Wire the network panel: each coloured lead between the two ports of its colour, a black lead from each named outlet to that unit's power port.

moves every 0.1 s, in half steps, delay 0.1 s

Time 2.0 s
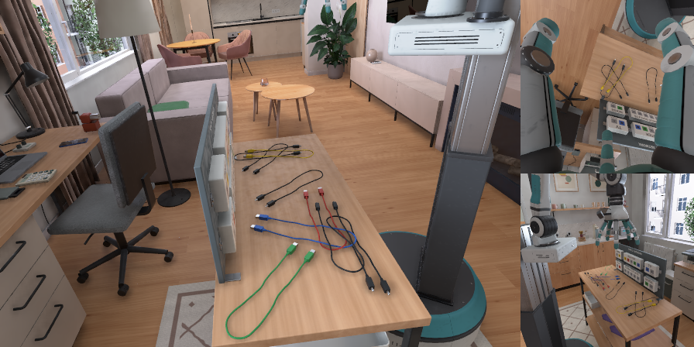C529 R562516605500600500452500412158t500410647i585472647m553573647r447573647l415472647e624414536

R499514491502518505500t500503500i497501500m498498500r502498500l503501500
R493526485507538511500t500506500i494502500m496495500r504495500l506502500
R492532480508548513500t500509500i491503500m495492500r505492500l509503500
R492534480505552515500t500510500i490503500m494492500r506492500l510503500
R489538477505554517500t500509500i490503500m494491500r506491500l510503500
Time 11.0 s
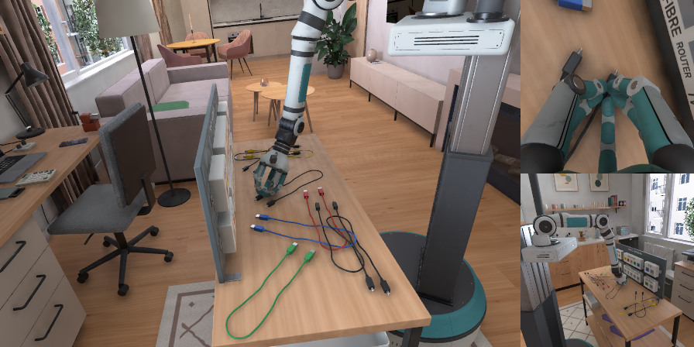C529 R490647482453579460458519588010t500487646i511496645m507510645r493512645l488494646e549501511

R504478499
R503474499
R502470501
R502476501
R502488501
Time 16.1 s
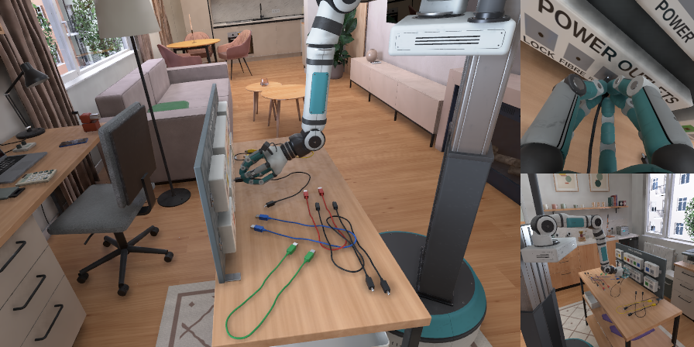C529 R477628480410542494506528596010t500488645i511496645m507510645r492513645l485496646e554503491

R475494499
R473492499
hold
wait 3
R485496501
R489496500
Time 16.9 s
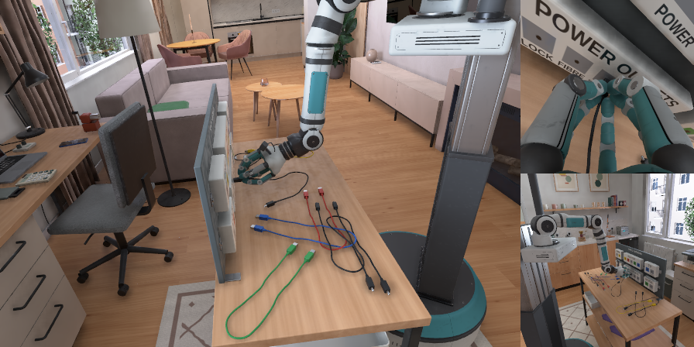C529 R475628480410542494506528596010t500488645i511496645m506510645r492512645l485495646e553503492

R494498500
R499498502
R503498503
R506500502l505502498
R508498503t500499500i501500500m501500500r500499500l502501499
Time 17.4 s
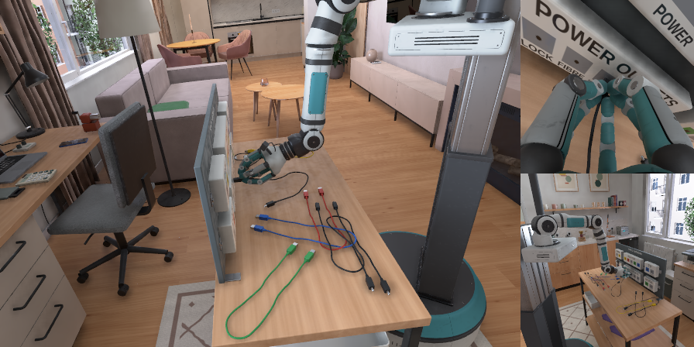C529 R476627480409541494506528596009t500488645i511496645m506510645r492512645l485495646e553503491

R508494501t500495501i505498501m503504501r497503501l497500500
R508492501t500492501i508497501m505507501r496505502l494499501
R508492501l494498501
R510486502m503504501r498503501l496499501
R516478502
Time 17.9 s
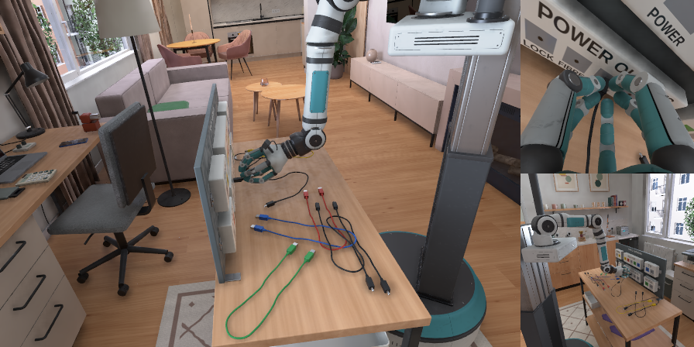C529 R477626480409541494506528596021t500481646i517494646m510515646r489515646l483494646e554502491

R529474502
R541472504
R552472504
R558474504
R554482505
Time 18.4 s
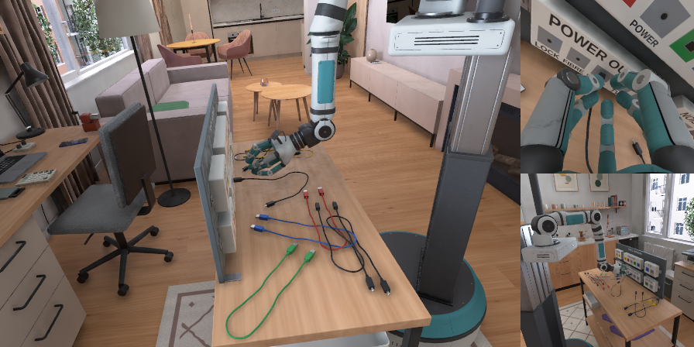C529 R486619480409541494506528596024t500480646i519494646m512516647r488516647l481494647e555493489

R543488505
R525494503
hold
hold
hold
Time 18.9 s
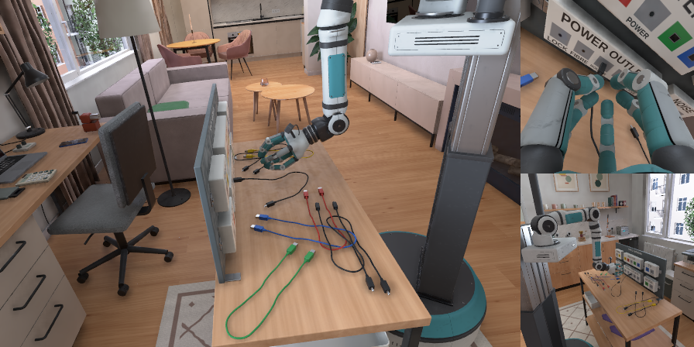C529 R494616481409541494506528596024t500480646i519494646m512516647r488516647l481494647e556490487

R517484512501502498500
R530468530500502494500
R526470558500504489500
R516484585499508485500
R508496601498510482500
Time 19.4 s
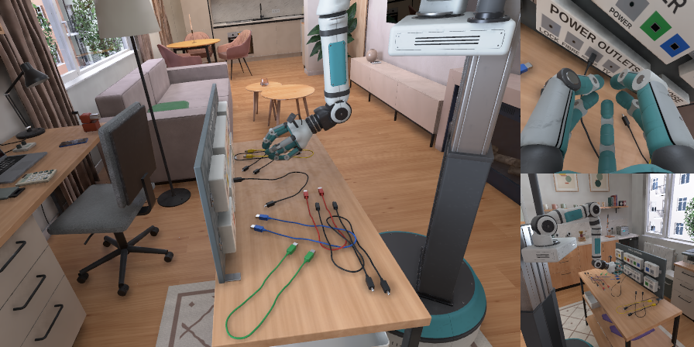C529 R499611490411546496510528596024t500480646i519493646m512516647r488516647l481494647e556482491

R502506607499508480500
R495514607501508481500
R493518606500508483500
R491522605499508485500
R490526605499508485500
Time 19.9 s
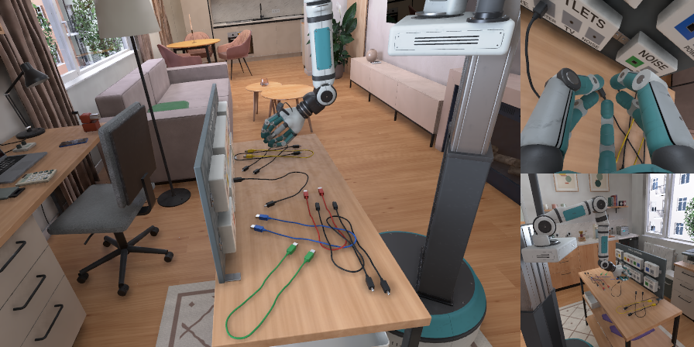C529 R499613516420560502521526594024t500480646i519493646m512516647r488516647l481494647e552475515

R488530602500508483500
R489536600500508483500
R490542598500508483500
R489546594500508483500
R489552583500508483500
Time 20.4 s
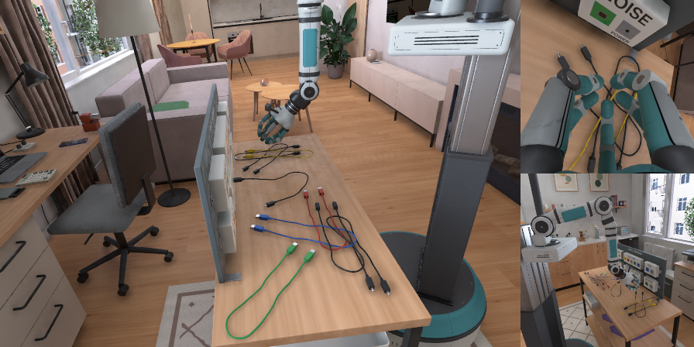C529 R495624547431572507533522592024t500480646i519493646m512516647r488516647l481494647e552478538

R491558567499508485500
R495558543
R500550523501502496500
R503530510
hold
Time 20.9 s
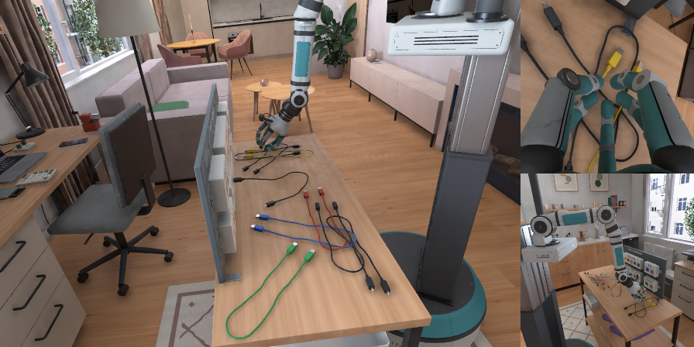C529 R493638560439579510539519590024t500480646i519493646m512516647r488516647l481494647e553490548

hold
hold
R484508503498504499500
R466514505498506499500
R458522504500508500500
R458526504500508500500
